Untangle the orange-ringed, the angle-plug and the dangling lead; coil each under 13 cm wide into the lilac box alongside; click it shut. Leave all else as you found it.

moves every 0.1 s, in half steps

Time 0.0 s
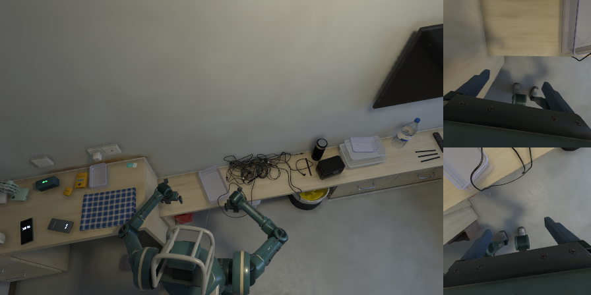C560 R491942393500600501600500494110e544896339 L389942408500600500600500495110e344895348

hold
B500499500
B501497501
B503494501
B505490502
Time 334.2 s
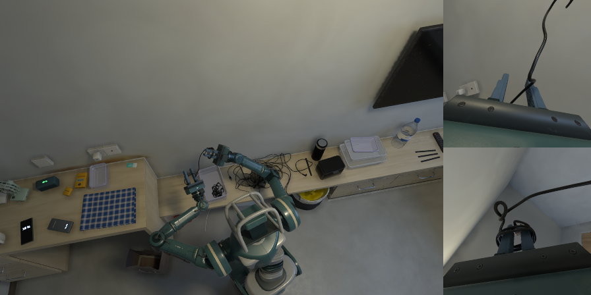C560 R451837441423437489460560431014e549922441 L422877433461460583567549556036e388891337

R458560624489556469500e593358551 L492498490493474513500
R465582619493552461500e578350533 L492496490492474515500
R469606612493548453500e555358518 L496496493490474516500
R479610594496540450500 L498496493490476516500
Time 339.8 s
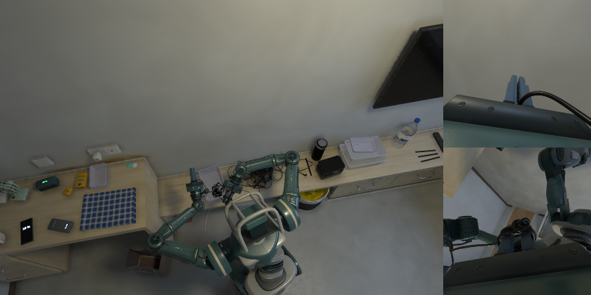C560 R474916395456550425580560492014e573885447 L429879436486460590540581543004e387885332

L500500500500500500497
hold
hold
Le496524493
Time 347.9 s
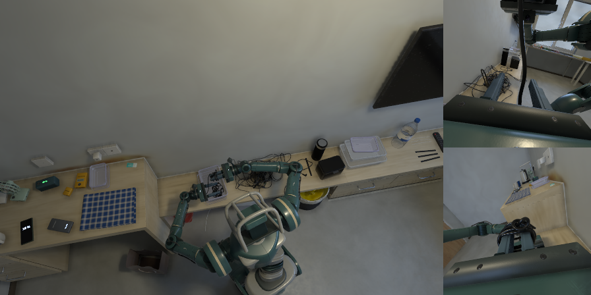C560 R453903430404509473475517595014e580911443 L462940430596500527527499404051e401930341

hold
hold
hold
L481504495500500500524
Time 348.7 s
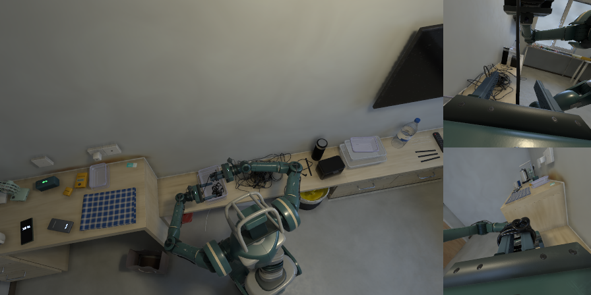C560 R453903430404509473475517595014e580911443 L455941428596500527527500404075e399929338

L456512487
L469512491
hold
hold
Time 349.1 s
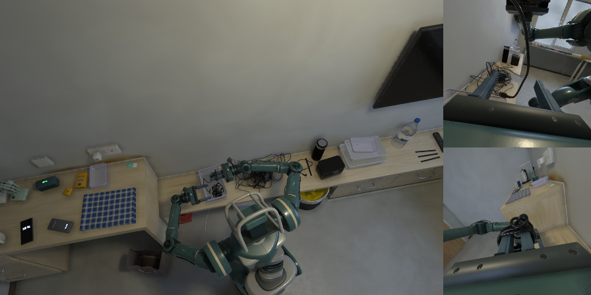C560 R453903430404509473475517595014e580911443 L448943426596501527527499404075e398928337

hold
hold
hold
hold
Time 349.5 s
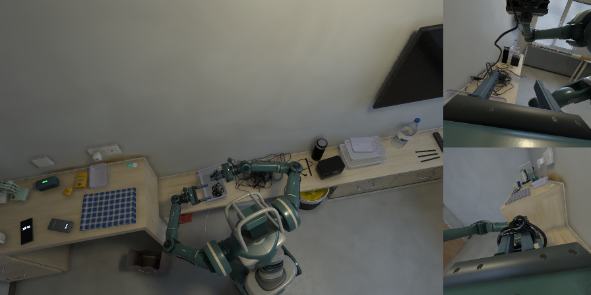C560 R453903430404509473475517595014e580911443 L448943426596500527527500404075e399929337

hold
hold
hold
hold
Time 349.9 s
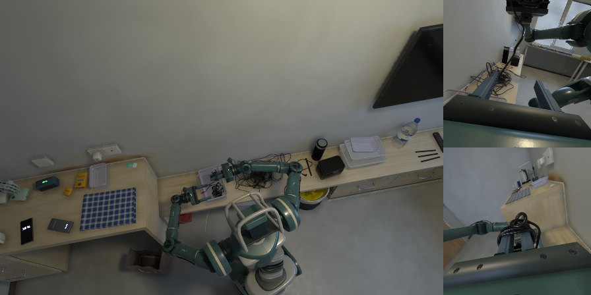C560 R453903430404509473475517595014e580911443 L448943426596500527527499404075e399929337

hold
hold
hold
hold
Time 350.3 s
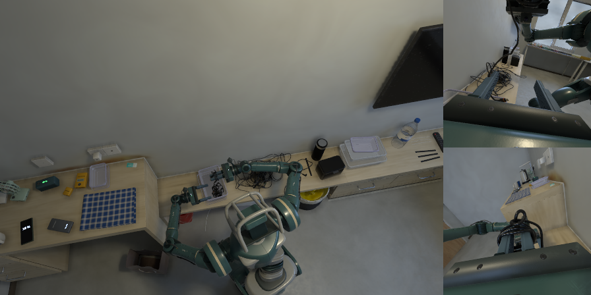C560 R453903430404509473475517595014e580911443 L448943426596500527527499404075e399929337

hold
hold
hold
hold
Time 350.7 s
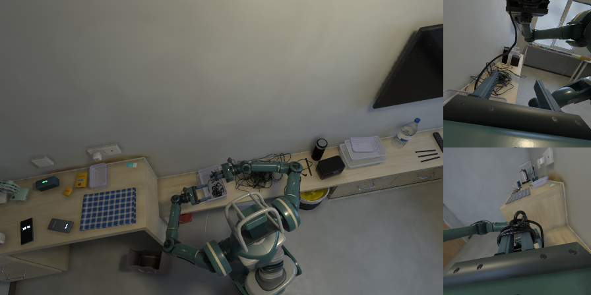C560 R453903430404509473475517595014e580911443 L448943426596500527527499404075e399929337

hold
hold
hold
hold
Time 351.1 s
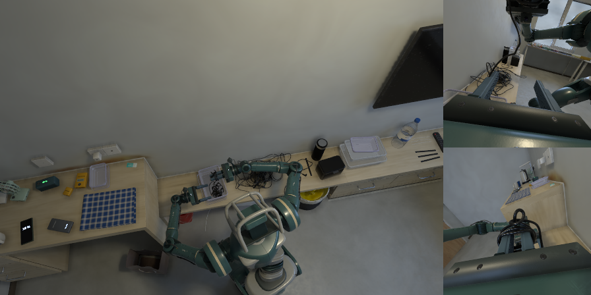C560 R453903430404509473475517595014e580911443 L448943426596500527527499404075e399929337

hold
hold
hold
hold
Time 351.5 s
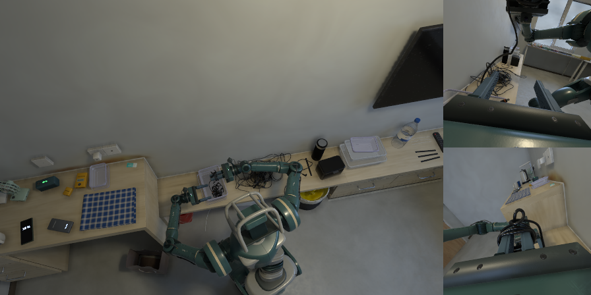C560 R453903430404509473475517595014e580911443 L448943426596500527527499404075e399929337

hold
hold
hold
hold
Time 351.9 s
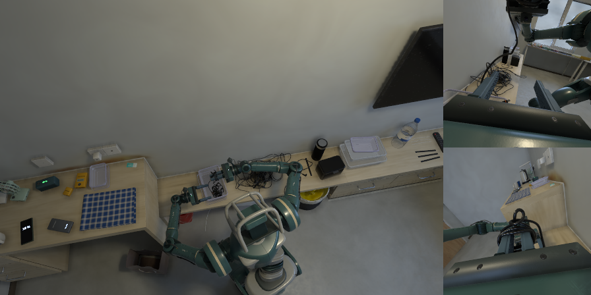C560 R453903430404509473475517595014e580911443 L448943426596500527527499404075e399929337

hold
hold
hold
L496506485495482505496
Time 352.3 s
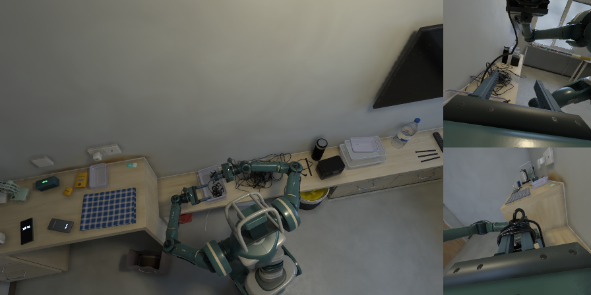C560 R453903430404509473475517595014e580911443 L448943426596500527527499404075e399929337

L491510469489466512500
L488516458484458515496
L489520460484458515500
L490528465485458513496
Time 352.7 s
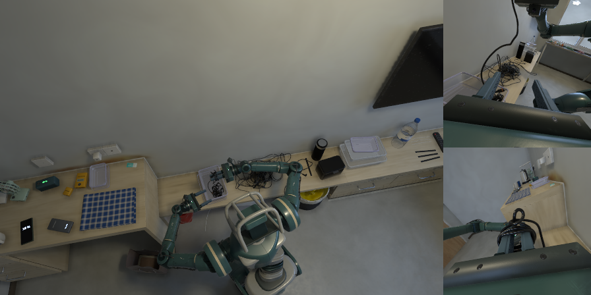C560 R453903430404509473475517595014e580911443 L446945419587511548549495413067e392925317

L491530469485458513500
L493532478484456515496
L496532485486458515500
L495526495489466512496
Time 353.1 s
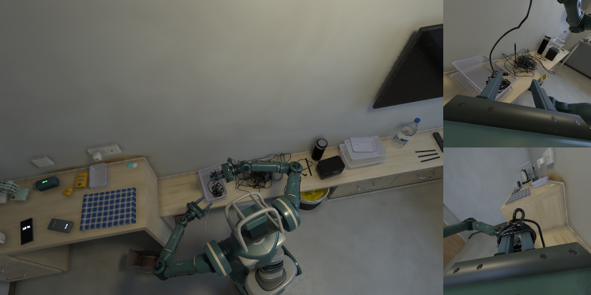C560 R453903430404509473475517595014e580911443 L445953413564527572576493436059e389918304

L496520501490472508500
L499518506490476508500
L502514507492476508496
L500512510492476506500
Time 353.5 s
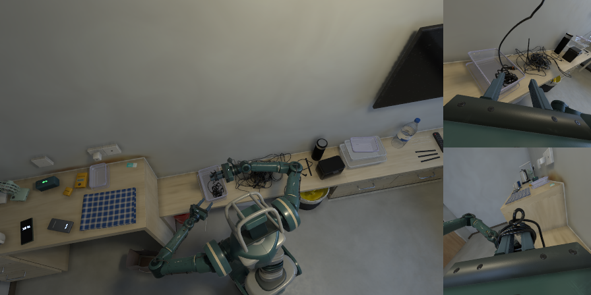C560 R453903430404509473475517595014e580911443 L445956414547535581587494452051e386909308

L497516512492476508500
L496518516489474510496
L498516524487468511500
L497516530487464513500
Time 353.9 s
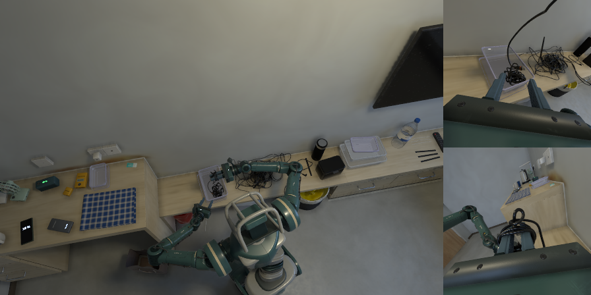C560 R453903430404509473475517595014e580911443 L444959418528543586595497470047e385898323

L497512520489476510500
hold
hold
L500498500500500500497
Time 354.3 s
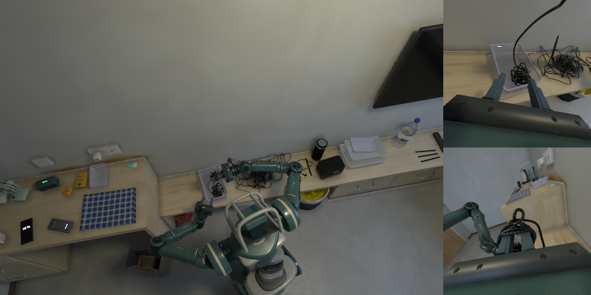C560 R453903430404509473475517595014e580911443 L444961420517548586598500481047e386895330

hold
hold
L507502506502486500496e508508527
L514502510502470500500e516518551
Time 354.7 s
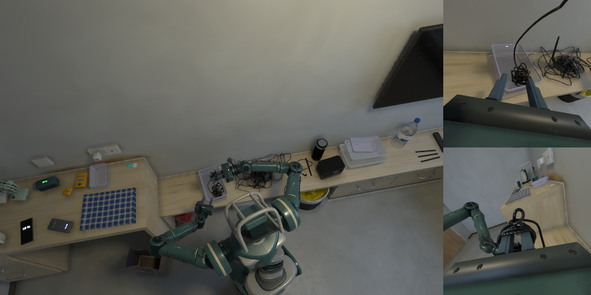C560 R453903430404509473475517595014e580911443 L444960421514547587599500484040e387896332

L520502511500464500500e522528561
L518502511500462500500e528532564
L516504510502462500500e534536566
L514504512502464500496
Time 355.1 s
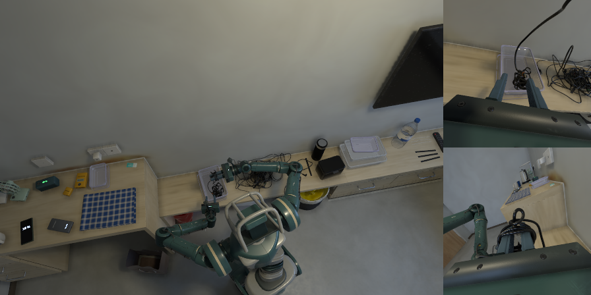C560 R453903430404509473475517595014e580911443 L448961423490546588599500511040e392902345

L508506516502472500500
L505510520500480500500
L501512523
L496514526
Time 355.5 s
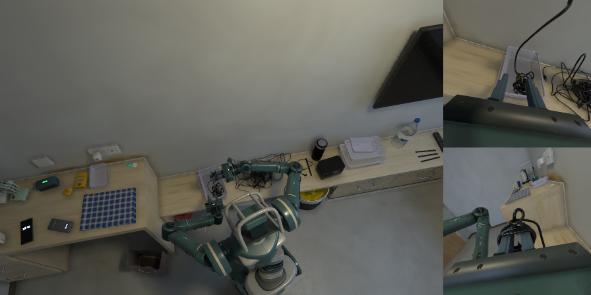C560 R453903430404509473475517595014e580911443 L449963427477546586597500526036e398908353

L493514529
L493514527500500500494e507500512
L496508517
L499504506500500500494
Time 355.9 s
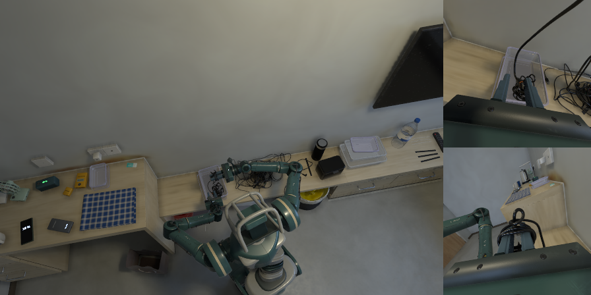C560 R453903430404509473475517595014e580911443 L448965432477546586597500526030e399908355

hold
L500500500500500500494
hold
L498500500500500500494
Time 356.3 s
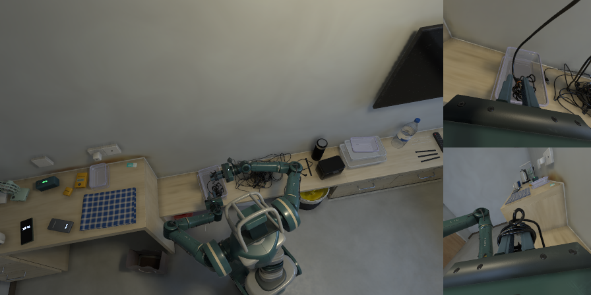C560 R453903430404509473475517595014e580911443 L448965432477546586597500526019e400908355

hold
L500500500500500500496
hold
L500500500500500500497
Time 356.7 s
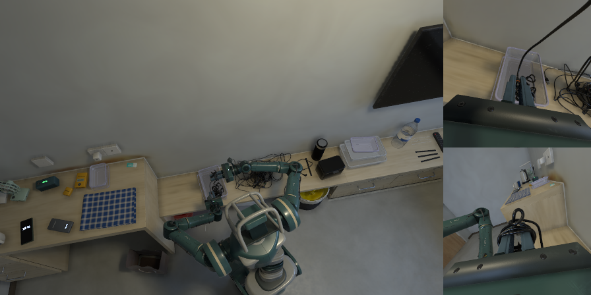C560 R453903430404509473475517595014e580911443 L448965432477546586597500526008e399908355

hold
hold
hold
L500500500500500500497
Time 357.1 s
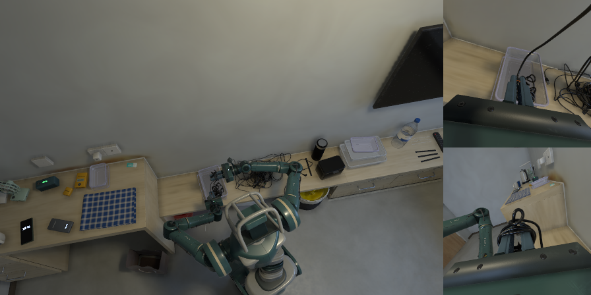C560 R453903430404509473475517595014e580911443 L448965432477546586597500526005e399908355

L500500500500500500504
hold
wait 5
Le498512491
L502500500e495536476
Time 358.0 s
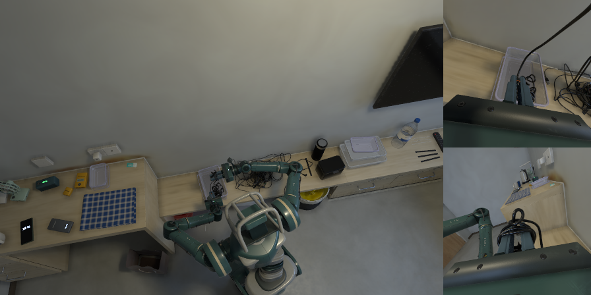C560 R453903430404509473475517595014e580911443 L448965432477546586597500526005e399909354

Le496556464
Le500562459
Le502560457
Le506560458
